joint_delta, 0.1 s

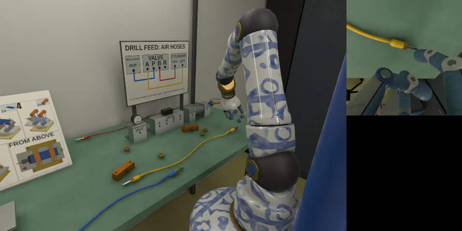R joints 28 20 -12 107 -22 42 69, 392 -364 914, -2 -39 -92, -5 -92 39, 36, tips 0 29 103, 21 12 147, -21 12 146. Torso joints 442. Base. Camera -73 411 1277, 72 -59 -36, -64 -77 -1

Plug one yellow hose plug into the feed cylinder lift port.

R498503499509495485504499t500500501i500500500m500499501 B500500500
